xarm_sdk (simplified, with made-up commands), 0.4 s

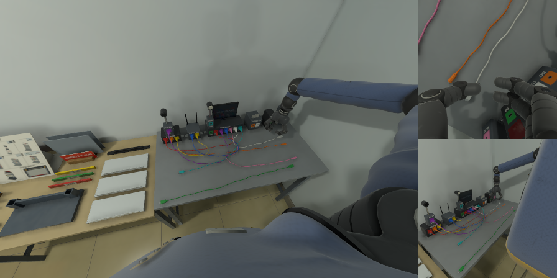R 713 -630 863, 2 0 -100, 83 56 1, 22, tips 0 -23 158, 15 22 160, -15 22 160. Base. Head -12 50. Camera 131 -26 1616, 62 -13 -77, -21 -98 0
arm.set_servo_cartesian([712.9, -629.8, 863.1, 179.3, 0.8, 124.4])
arm.set_gripper_position(124)
arm.move_thumb(0.0, -23.1, 158.3)
arm.move_index(15.2, 21.8, 159.8)
arm.move_middle(-15.2, 21.5, 160.1)
base.move(0.0, 0.0, 0.0)
head.move(-12.1, 50.1)

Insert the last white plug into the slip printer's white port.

arm.set_servo_cartesian([708.4, -705.0, 830.7, 180.2, 2.2, 102.1])
arm.set_gripper_position(125)
arm.move_thumb(0.0, -23.3, 158.1)
arm.move_index(15.2, 22.1, 159.9)
arm.move_middle(-15.2, 21.4, 160.1)
